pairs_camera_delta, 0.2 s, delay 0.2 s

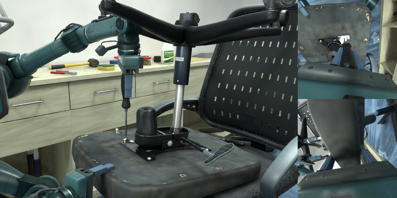R -106 218 753, 60 -9 79, -7 98 17, 73. L -68 -23 901, -5 94 34, -22 -34 91, 30. Camera 988, -1 -98 -22

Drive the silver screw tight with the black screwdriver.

R: position x=+0 y=+0 z=+0 rotation rx=+0.0 ry=-0.1 rz=-0.1 grip=-10 | L: position x=+0 y=-1 z=+1 rotation rx=+2.5 ry=-49.6 rz=-17.8 grip=-29
